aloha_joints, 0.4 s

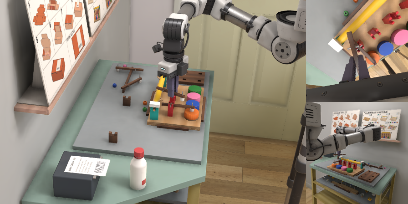R joints 24 102 -83 115 -73 90 -69, 586 252 128, -5 2 -100, -34 -94 0, 9. Torso joints 615. Base. Camera 226 1707 953, 24 -83 -50, -95 -31 4
[0.425, 1.786, -1.447, 2.012, -1.275, 1.568, -1.196, 0.08, 0.615, 0.000, 0.000, 0.000]

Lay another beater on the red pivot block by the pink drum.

[0.664, 1.743, -1.392, 2.185, -1.312, 1.619, -1.572, 0.06, 0.615, 0.000, 0.000, 0.000]
